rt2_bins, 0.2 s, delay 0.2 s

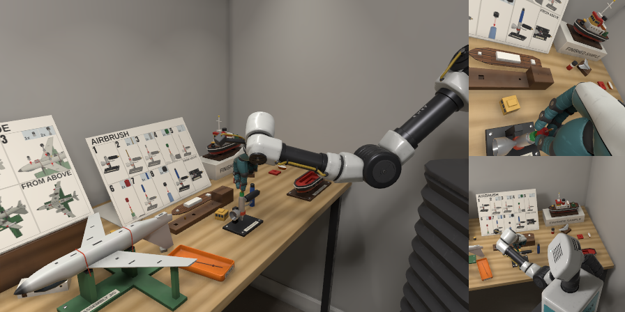R 570 -310 141, 1 1 -100, 21 -98 -1, 2, tips 15 38 125, 24 55 125, 6 54 125, -10 42 56, -22 41 51. Base. Camera 641 625 538, -5 -95 -31, -100 5 0

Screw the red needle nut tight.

0 128 128 128 128 128 78 255 128 128 128 128 128 128 128 128 128 128 128 128 128 128 128 128 128 128
